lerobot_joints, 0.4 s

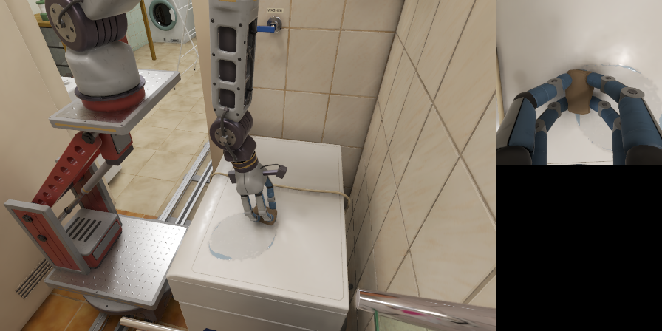R joints 19 57 128 -13 -22 85, 612 -127 832, 29 -1 -96, -3 -100 0, 19, tips 18 -17 147, 18 18 148, -18 18 149, -18 -18 149. Torso joints 569. Camera 692 -636 1397, -18 76 -63, 98 21 -2
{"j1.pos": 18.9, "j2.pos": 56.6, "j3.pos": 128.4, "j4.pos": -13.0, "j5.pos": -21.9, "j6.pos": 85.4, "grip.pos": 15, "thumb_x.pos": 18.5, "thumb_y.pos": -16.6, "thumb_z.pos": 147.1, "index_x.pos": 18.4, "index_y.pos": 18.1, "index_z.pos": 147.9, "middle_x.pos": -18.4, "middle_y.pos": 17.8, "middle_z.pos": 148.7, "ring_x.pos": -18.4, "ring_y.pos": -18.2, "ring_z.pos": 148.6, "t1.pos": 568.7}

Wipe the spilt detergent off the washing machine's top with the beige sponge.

{"j1.pos": 18.4, "j2.pos": 56.9, "j3.pos": 134.4, "j4.pos": -10.3, "j5.pos": -28.0, "j6.pos": 82.9, "grip.pos": 3, "thumb_x.pos": 18.4, "thumb_y.pos": -14.3, "thumb_z.pos": 146.4, "index_x.pos": 18.4, "index_y.pos": 14.3, "index_z.pos": 146.9, "middle_x.pos": -18.4, "middle_y.pos": 11.0, "middle_z.pos": 146.8, "ring_x.pos": -18.4, "ring_y.pos": -12.1, "ring_z.pos": 146.6, "t1.pos": 568.7}
